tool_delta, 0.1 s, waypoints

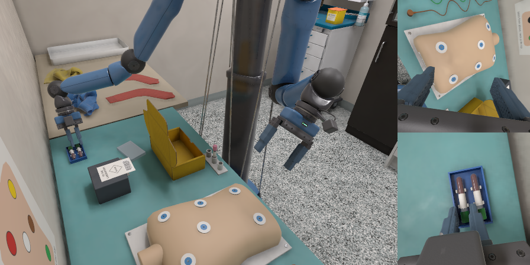R -504 672 859, 25 88 -40, -86 0 -52, 21. L 201 451 524, -54 77 -34, -83 -55 6, 94. Base. Camera 706, 0 58 81, 100 0 0

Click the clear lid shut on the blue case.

R519491476500500501540 L500500500501499500500 B500500500
